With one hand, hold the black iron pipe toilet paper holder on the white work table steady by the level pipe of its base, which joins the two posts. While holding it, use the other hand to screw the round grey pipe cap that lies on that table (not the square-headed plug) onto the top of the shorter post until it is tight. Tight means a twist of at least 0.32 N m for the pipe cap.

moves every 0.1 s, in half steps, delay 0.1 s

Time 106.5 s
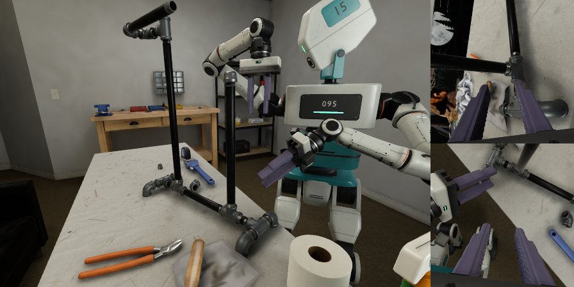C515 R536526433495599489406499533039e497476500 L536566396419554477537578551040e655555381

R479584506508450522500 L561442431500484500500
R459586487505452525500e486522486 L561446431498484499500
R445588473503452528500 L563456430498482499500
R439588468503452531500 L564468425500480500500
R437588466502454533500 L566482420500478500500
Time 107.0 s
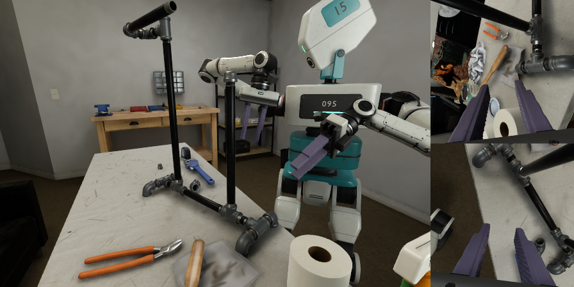C515 R526547430478597488403476490039e494482497 L552553379423553465529578555040e666549376

R435586465500454531500e486534483 L567492418500478500500
R437586464500452531500 L567498415500478500500
R437584464500454531500e479554488 L567500415500478500500
R444576467500460528500e475570493 L561502423500478500500
R453564472498466524500e478572498 L550500435500482500500
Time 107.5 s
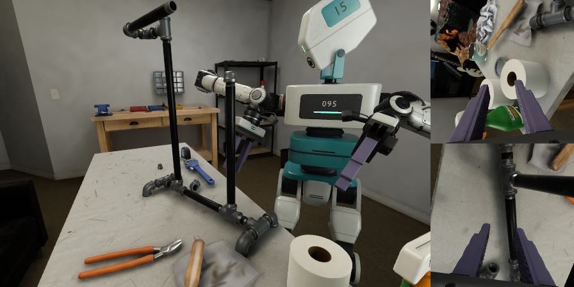C515 R508573420457587474430450448039e488497491 L571552354432553449516578561040e685546376

R465546479498474519500e484554507 L538500454498486499500
R477528487498484512500e493530505 L524500471498492499500
R488512493501492506500e496512505 L511500486500496500500
hold
hold
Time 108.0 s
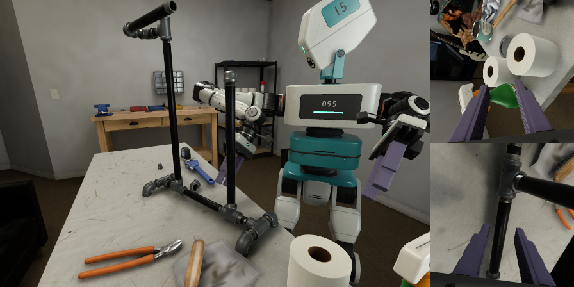C515 R502580417453582468444444439039e486505492 L577552346436553445512578561040e689546377

R500500500
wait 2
R494510498
R488520493
R479534485
R472546480e495532493
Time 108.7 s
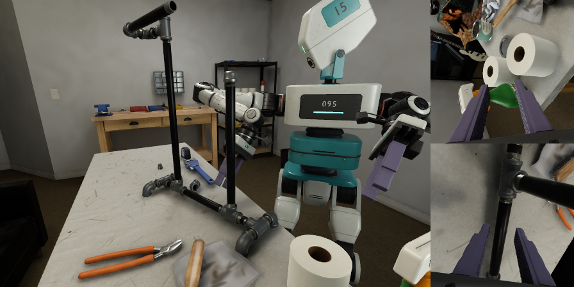C515 R501583416453582468444444439039e485506491 L577552347436553444512578561040e689546377

R469554477
R468554479
R476544483
R482532488497500500461
R489518491
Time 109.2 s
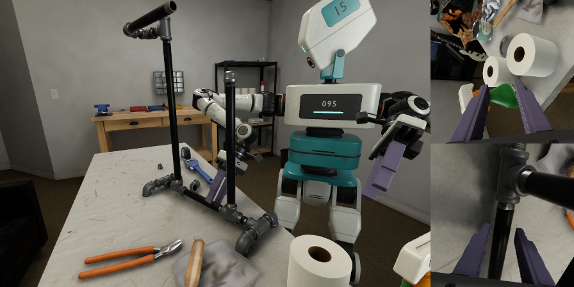C515 R493597410453582468444444440039e485513489 L577552347436553445512578561040e689546377

R494510495500500500500
hold
hold
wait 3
R493504502
R488504508
